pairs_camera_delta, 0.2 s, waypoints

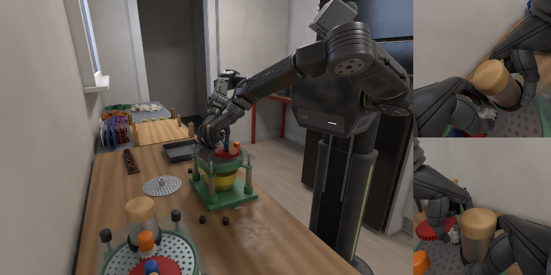R 26 19 854, 31 91 -27, -85 14 -50, 53, tips 15 6 104, 21 69 105, 6 74 105, -9 36 47, -18 35 43. L 45 23 802, 4 94 34, 98 -11 17, 24, tips 12 -20 105, 21 -57 106, 6 -57 106, -9 -34 55, -18 -33 50. Base. Camera 480, -5 -94 -34

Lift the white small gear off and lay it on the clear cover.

R: position x=+0 y=+3 z=+1 rotation rx=+0.1 ry=-0.1 rz=+0.0 grip=-15 thumb thumb_x=-3 thumb_y=+23 thumb_z=-3 index index_x=-1 index_y=-9 index_z=-1 middle middle_x=-1 middle_y=-14 middle_z=-2 ring ring_x=+0 ring_y=-1 ring_z=+0 little little_x=+1 little_y=-1 little_z=+1 | L: position x=+0 y=+4 z=+1 rotation rx=+0.1 ry=+0.1 rz=+0.0 grip=-14 thumb thumb_x=+2 thumb_y=-3 thumb_z=-1 index index_x=-1 index_y=+0 index_z=-1 middle middle_x=+0 middle_y=+0 middle_z=-1 ring ring_x=+0 ring_y=+0 ring_z=-1 little little_x=+0 little_y=+0 little_z=+0 | base forward=+0 left=+0 turn_left=+0.0
